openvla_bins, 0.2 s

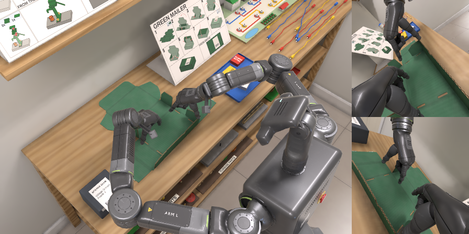R 33 -15 1383, -6 58 82, -96 -24 11, 68, tips 14 -10 124, 15 103 125, 6 43 74, -9 40 66, -21 39 60. L -97 60 1360, -1 58 81, -58 66 -48, 65, tips 15 8 124, 15 -100 125, 6 -43 74, -10 -40 66, -22 -39 59. Base. Camera 2018, 2 -59 -81

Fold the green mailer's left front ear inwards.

118 129 128 129 112 107 182 128 128 128 128 128 128 128 128 128 128 128 128 128 128 128 131 135 116 126 110 106 152 128 127 128 128 129 128 128 128 128 128 128 128 128 128 128 128 128 128
